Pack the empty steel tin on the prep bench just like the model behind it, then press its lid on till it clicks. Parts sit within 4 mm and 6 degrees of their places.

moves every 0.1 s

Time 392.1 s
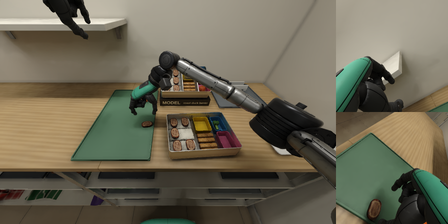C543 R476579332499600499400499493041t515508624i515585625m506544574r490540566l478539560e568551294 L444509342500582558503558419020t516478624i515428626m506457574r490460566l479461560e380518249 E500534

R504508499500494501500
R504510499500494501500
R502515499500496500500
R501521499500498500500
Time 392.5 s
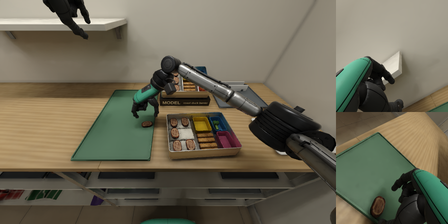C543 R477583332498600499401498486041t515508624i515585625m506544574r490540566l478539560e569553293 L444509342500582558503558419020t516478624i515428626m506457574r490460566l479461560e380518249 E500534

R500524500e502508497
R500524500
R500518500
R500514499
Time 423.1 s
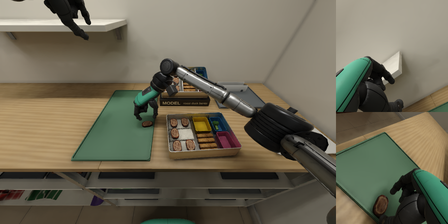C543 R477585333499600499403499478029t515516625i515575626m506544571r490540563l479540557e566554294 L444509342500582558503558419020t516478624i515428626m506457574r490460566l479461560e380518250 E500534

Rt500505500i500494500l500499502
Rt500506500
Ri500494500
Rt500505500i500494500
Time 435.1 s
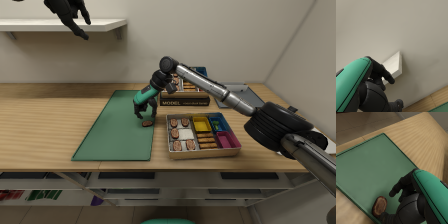C543 R477584333500600499402499478020t515521625i515568626m507544574r490540566l478539559e566553294 L444509342500582558503558419020t516478624i515428626m506457574r490460566l479461560e380518249 E500534

Rt499505500i500493500
Rt500505500i501493500
R500499500t500505500i501493500
R500496500t500506500i501493500
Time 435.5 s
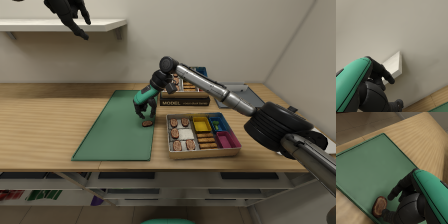C543 R477584333500600499402499478009t515527625i516560626m506544574r490540566l478539559e566553294 L444509342500582558503558419020t516478624i515428626m506457574r490460566l479461560e380518250 E500534

R500493500t500505500i501493500
R500489499t500506500i501493500
R500487499t500503500i500498500
R499490500500499500500t500496500i498514500
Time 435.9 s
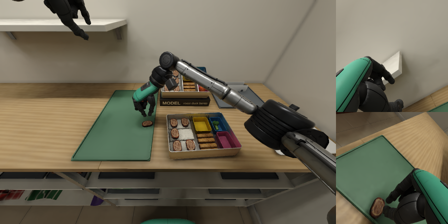C543 R477580333499600499402499478000t515534625i517552626m506544574r490540566l478539559e565552294 L444509342500582558503558419020t516478624i515428626m506457574r490460566l479461560e380518250 E500534

R497496501t499489500i498517500
R497499501500499500500t500484499i499522499
Rt500482500i500519499
Rt500484500i500517500
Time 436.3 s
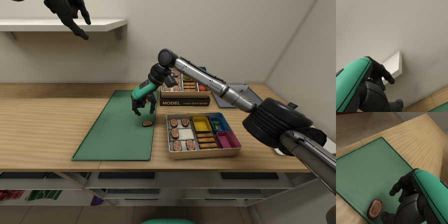C543 R476579333500600499403499477026t515519624i515575626m506544575r490540566l478539559e564551295 L444509342500582558503558419020t516478624i515428626m506457574r490460566l479461560e380518249 E500534

Ri500510500
hold
R500500500
hold
hold
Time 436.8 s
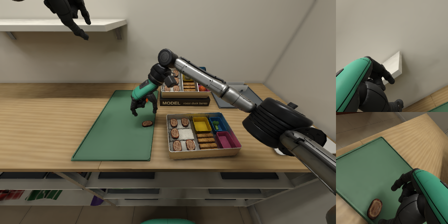C543 R476579333500600499403499477041t515508625i515585626m506544575r490540566l478539559e564551295 L444509342500582558503558419020t516478624i515428626m506457574r490460566l479461560e380518250 E500534

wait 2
R502506500500500501500
R504513500
R504520500500501501500
R502522499
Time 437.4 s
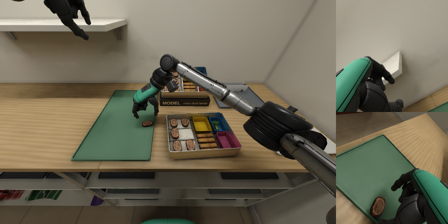C543 R477584333498600499403498478041t515508625i515585626m506544575r490540566l478539559e566554294 L444509342500582558503558419020t516478624i515428626m506457574r490460566l479461560e380518250 E500534

R501524499
R500523500
R500519500
R500513500
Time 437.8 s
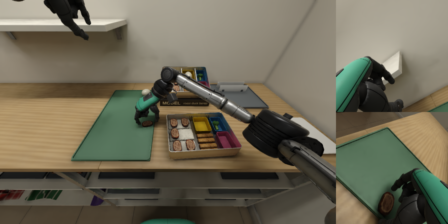C543 R477593333498600499402498478041t515508625i515585626m506544575r490540566l478539559e566558292 L444509342500582558503558419020t516478624i515428626m506457574r490460566l479461560e380518249 E500534

R500507500
hold
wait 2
Rt501505500i500496500
hold
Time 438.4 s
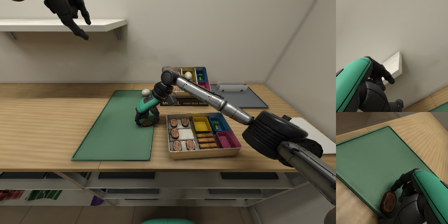C543 R477595333498600499402498478040t515509625i515585626m506544575r490540566l478539559e566559292 L444509342500582558503558419020t516478624i515428626m506457574r490460566l479461560e380518250 E500534

Rt500504500
Rt500503500i500496500
Rt500503500
Ri500501500
Rt500500499i500499500m500500499r500500499
Rm500500498r500500498l501501499
Ri500497500l501501498
Rt500501500m500500498
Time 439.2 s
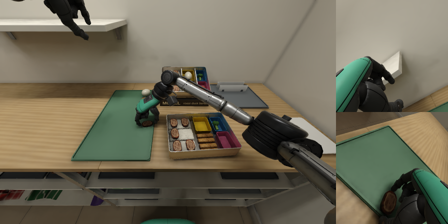C543 R477595333498600499402498478036t515513624i515584626m506544573r490540564l479540558e566559292 L444509342500582558503558419020t516478624i515428626m506457574r490460566l479461560e380518250 E500534

Rr500500499
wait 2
R500495500
R500488500
R500478500t500501500i500498500e500487504
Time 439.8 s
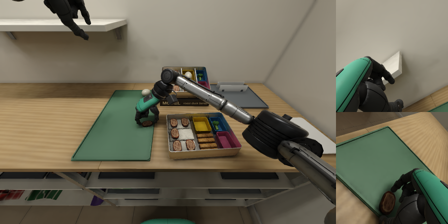C543 R477593333498600499402498478034t515514624i515582626m506544572r490540564l479540558e566558292 L444509342500582558503558419020t516478624i515428626m506457574r490460566l479461560e380518249 E500534

R499473500500500499500t500502500i500498500
R500476500t500504501i500495500m500500503r500500502l500499502
R500488499i500495500
Rt500504500i500495500
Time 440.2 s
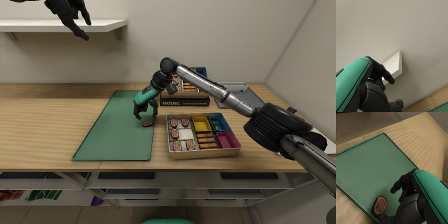C542 R477584334499600499402499478028t515517625i515577626m506544574r490540565l479539559e566554294 L444509342500582558503558419020t516478624i515428626m506457574r490460566l479461560e380518250 E500534

R500500500t500504500i500494500
Rt499505500i500494500
Ri500494500
Rt500505500i500494500
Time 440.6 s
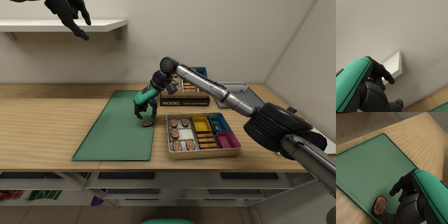C543 R477584333499600499402499478020t515522625i515571626m507544575r490540566l479539559e566554294 L444509342500582558503558419020t516478624i515428626m506457574r490460566l479461560e380518250 E500534

Rt500505500i500494500
Rt500506500i500494500
R500498500t500506500i500494500
R500495500t500506500i500494500
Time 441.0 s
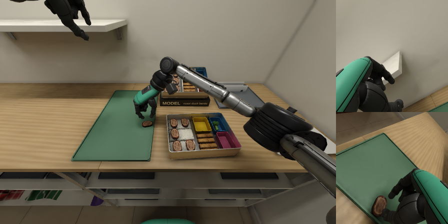C543 R477584333499600499402499478010t515529625i515564626m507544575r490540566l479539559e565554294 L444509342500582558503558419020t516478624i515428626m506457574r490460566l479461560e380518249 E500534

R500491499t500505500i501493500
R500488499t500506500i501493500
R500487500t500497499i500505499
R498491500500499500500t500490499i499512499
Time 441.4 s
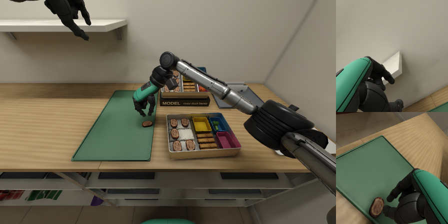C542 R477580333499600499402499478002t515534625i516557626m507544575r490540566l479539559e565552294 L444509342500582558503558419020t516478624i515428626m506457574r490460566l479461560e380518250 E500534

R496497500t500484500i499518500
Rt500482500i499519500
Rt500483500i500517500
hold
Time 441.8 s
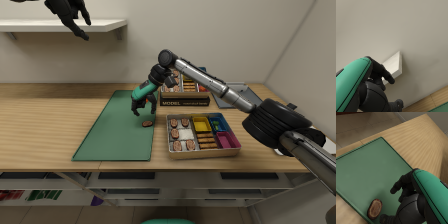C543 R476579333499600499403499477033t515514624i515580625m507544575r490540566l479539559e564551295 L444509342500582558503558419020t516478624i515428626m506457574r490460566l479461560e380518250 E500534

hold
hold
hold
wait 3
R500500500
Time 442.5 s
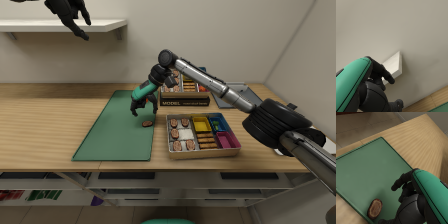C543 R476579333499600499403499477042t515508624i515585625m507544575r490540566l479539559e564551295 L444509342500582558503558419020t516478624i515428626m506457574r490460566l479461560e380518250 E500534

R502506500
R504512499500501501500
R504519499
R502522500
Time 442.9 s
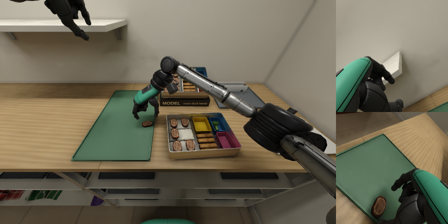C543 R477585333498600499402498478042t515508624i515585625m507544575r490540566l479539559e566554294 L444509342500582558503558419020t516478624i515428626m506457574r490460566l479461560e380518250 E500534

R500525500
R500523500
R500519500
R500513500
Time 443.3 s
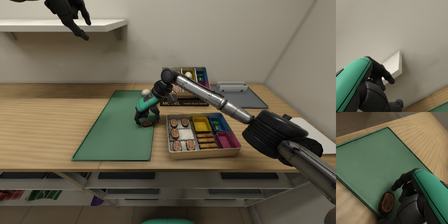C543 R477594333498600499402498478042t515508624i515585625m507544575r490540566l479539559e566558292 L444509342500582558503558419020t516478624i515428626m506457574r490460566l479461560e380518249 E500534

hold
R500501500
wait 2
Rt500507500i500495500
hold
